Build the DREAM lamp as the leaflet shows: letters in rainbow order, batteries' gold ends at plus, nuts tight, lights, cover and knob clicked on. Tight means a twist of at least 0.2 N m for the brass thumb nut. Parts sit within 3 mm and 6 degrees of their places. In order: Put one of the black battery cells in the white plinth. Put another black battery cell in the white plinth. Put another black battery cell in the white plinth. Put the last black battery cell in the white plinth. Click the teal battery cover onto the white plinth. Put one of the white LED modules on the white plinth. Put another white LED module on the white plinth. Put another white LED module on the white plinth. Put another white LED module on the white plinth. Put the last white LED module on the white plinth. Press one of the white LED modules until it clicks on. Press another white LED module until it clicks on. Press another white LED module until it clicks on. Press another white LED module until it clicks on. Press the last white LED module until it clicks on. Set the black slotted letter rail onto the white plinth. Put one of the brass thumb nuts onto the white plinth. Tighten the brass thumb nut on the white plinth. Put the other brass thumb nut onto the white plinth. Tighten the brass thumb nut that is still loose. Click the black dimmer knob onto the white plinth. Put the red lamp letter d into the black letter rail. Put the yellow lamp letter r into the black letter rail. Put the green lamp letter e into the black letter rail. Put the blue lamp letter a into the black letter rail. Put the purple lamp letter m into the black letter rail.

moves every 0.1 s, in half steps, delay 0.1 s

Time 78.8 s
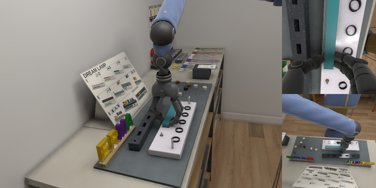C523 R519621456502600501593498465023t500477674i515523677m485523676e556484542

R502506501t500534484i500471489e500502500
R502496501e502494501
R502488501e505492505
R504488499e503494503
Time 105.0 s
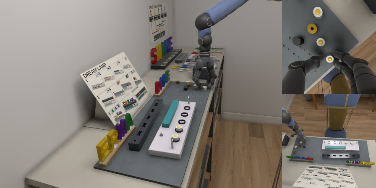C523 R586626557500600500595500530027t500475677i515524678m485523678e670499608

hold
Rt500506500i500496501m500496501
hold
Rt500506500i500495500m500495500
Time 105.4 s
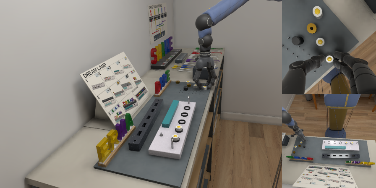C523 R586626557500600500595500530020t500479677i515521679m485521678e671499608

Rt500501500i500498500m500498500
Rt500509497i500493498m500493498
Rt500517493i500487495m500487495
Rt500512495i500491496m500490496
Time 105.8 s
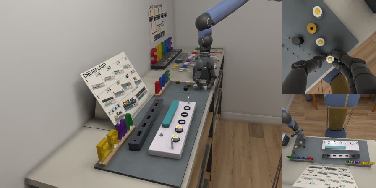C523 R586626557500600500595500530012t500483676i515517678m485519678e671499608

Rm500489496
Rt500512495i500492497m500488496
hold
hold
R499480496
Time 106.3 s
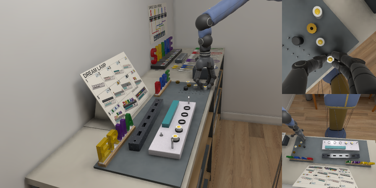C523 R586626557500600500595500530012t500483676i515516677m485519678e671499608

R495462488e499484498
R482446462e472470496
R465438432e436460492
R454442406501498498500e402458487
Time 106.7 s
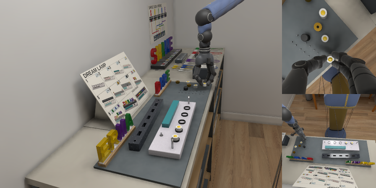C523 R582616550500600500595500530012t500483676i515516677m485519678e664493607

R447452393t500514494i500491497m500487495e387460482
R446464389500498500500t500516493i500489496m500485494e375464471
R445472387t500518492i500487495m500484493e371466463
R445478387t500515493i500489496m500485494e373472458
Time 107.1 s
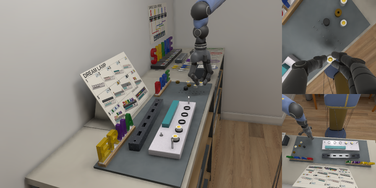C523 R572609530500600501595500532011t500484676i515516677m485518678e643485603

R444480384498498499500t500516493i500489496e372480451
R443484386t500517492i500488496m500484494e377484444
R444490384t500518492e377486436
R444494384498498501500i500488495e384492432
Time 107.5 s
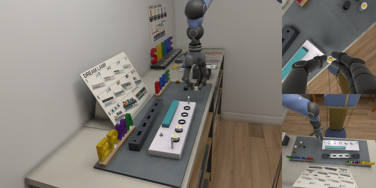C523 R558606503501600501595499532011t500484676i515515677m485518678e606478587

R444496384t500515493i500490496m500485494e390494427
R445500387t500512495i500492497m500488496
R443504386t500514494i500491497m500486495
R445510385500498500500t500516493i500489496m500485494
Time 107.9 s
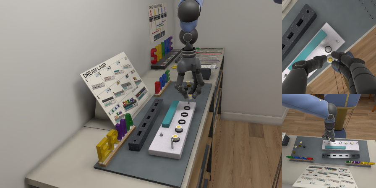C523 R545606479500600501594500533011t500484676i515516677m485518678e581477569

R446516389t500515493i500490496m500486494e407518411
R454526406t500513495i500492497m500487495e426522425
R464530428t500514494i500491496e447526445
R481528457498498501500t500516493i500489496m500485494
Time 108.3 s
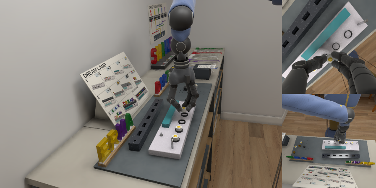C523 R536611460501600501594499534011t500483676i515516677m485518678e566480554

R493522481t500517492i500489495m500484494
R499514496
R502508499499500502500t500512495i500493497m500488495
Rm500488496
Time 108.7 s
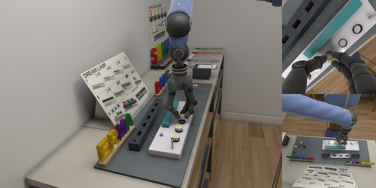C523 R534615457500600500594500535011t500484676i515516677m485518678e561485549

Ri500492497
Rm500487495
hold
hold
R499502498499500498500
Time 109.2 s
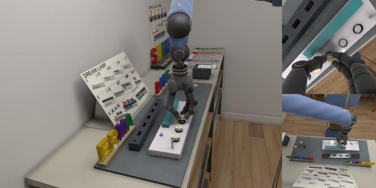C523 R534616457500600500594500535011t500484676i515516677m485519678e561485549

R497508497500500494500
R499512498500500494500
R499512498
R501510498
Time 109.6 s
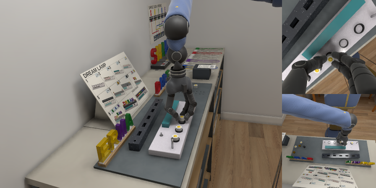C523 R533618457504600499594497535011t500484676i515516677m485519678e560487549

R501508496
R503504497
Rt500514494i500491497m500486495
Rt500517493i500489496m500484494
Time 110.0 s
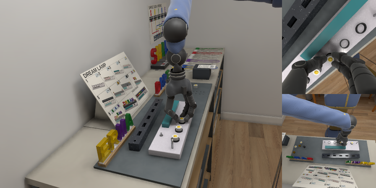C523 R533619457504600499594497535011t500483676i515516677m485518677e560488549

Rt500519491i500487495m500482493
Rt500520490i500486494m500481492
Rt500516493i500489496m500485494
Rt500506498i500496499m500494498
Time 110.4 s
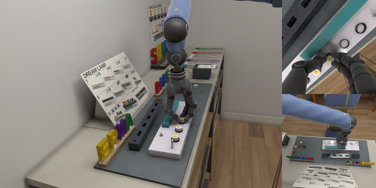C523 R533619457504600499594497535010t500484675i515515677m485518677e560488549

R501498498t500499500i500501500m500501500
Rt500498500i500502500m500502500
Rt500497500i500504500m500503500
Rt500496500i500505500m500504500
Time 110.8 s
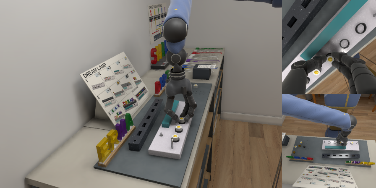C523 R533619457504600499594497535014t500481676i515516677m485520678e560488549

hold
Rt500497500
Rt500497500i500502501
R501496496i500502501
R502482499i500502501
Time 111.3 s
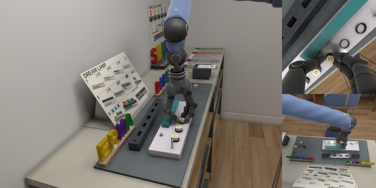C523 R533619457504600499594497535024t500476676i515522677m485524678e560488549

R504466501
R509442519i500501500
R516422540t500499500i500501500e547444540
R526422568e569442563
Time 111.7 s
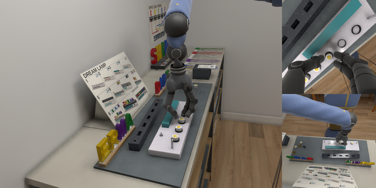C523 R535610460503600499594497535026t500475676i515523678m485524678e566480554

R534438591500502500500e587456581
R540458607
R541472611502502501500
R543486612e605496584
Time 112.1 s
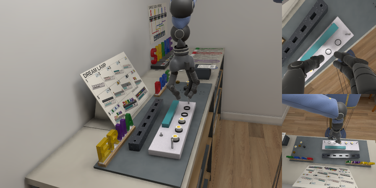C523 R542599480503600499594498534027t500474676i515524678m485524678e586473572

R545492613e610502581
R545498613e613512578
R545504613502500501500e617518573
R543510612502502501500e615522564
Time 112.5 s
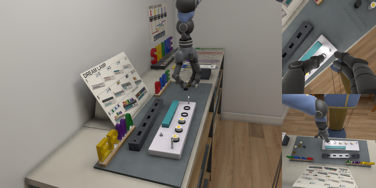C523 R552598505502600499594498534027t500474676i515524678m485524678e611474589

R543512612502502501500e617526558
R543516612e616530552
R543520612e619534548
R541524611503502503500e616538539
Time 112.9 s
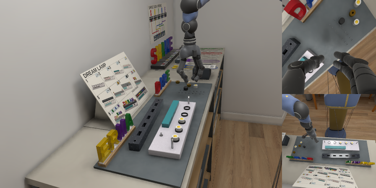C523 R561602529502600499594499533027t500474676i515524678m485524678e636480600

R544528610e612536532
R542532608
R541534605
R535538589
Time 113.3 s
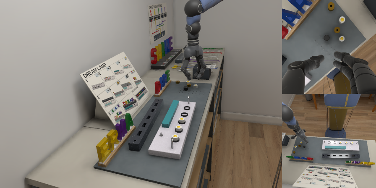C523 R570608553500600499595500532027t500474676i515524678m485524678e659489606

R526536568
R516528540e532518505
R508520517e512508501
R503512503
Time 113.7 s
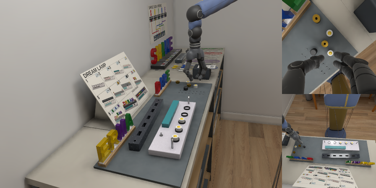C523 R575616566501600499595500532027t500474676i515524678m485524678e666493607

R501504498501502502500
R499500498
hold
hold
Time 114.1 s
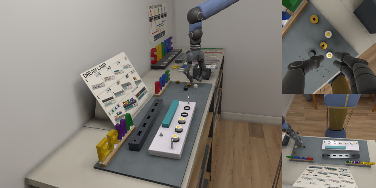C523 R575618567500600500595500531027t500474676i515524678m485524678e667494607

hold
hold
R501514496
R501532496
R502538499
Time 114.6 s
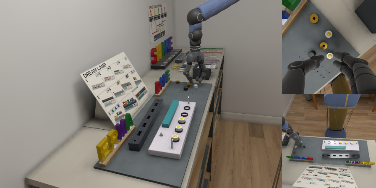C523 R575620567500600500595500531027t500474676i515524678m485524678e666494607

R501532498500500500500
R501518496
hold
hold
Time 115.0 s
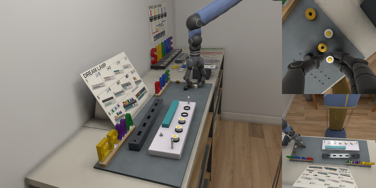C523 R575626567500600500595500531027t500474676i515524678m485524678e664497607

Rt500503500i500496500m500497500
Rt500504500i500495500m500496500
hold
Rt500504500i500495500m500496500
